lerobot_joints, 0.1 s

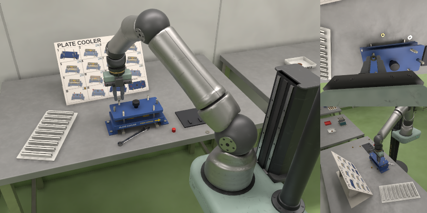R joints 53 46 -23 86 20 53 10, 261 -550 128, 0 0 -100, -100 3 0, 18. Torso joints 573. Camera 461 558 856, -27 -77 -57, -95 32 2
{"j1.pos": 53.3, "j2.pos": 45.9, "j3.pos": -22.6, "j4.pos": 85.6, "j5.pos": 20.5, "j6.pos": 52.5, "j7.pos": 9.7, "grip.pos": 16, "t1.pos": 572.6}

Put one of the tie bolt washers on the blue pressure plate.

{"j1.pos": 53.4, "j2.pos": 46.5, "j3.pos": -22.4, "j4.pos": 85.5, "j5.pos": 20.7, "j6.pos": 52.1, "j7.pos": 9.7, "grip.pos": 0, "t1.pos": 572.6}
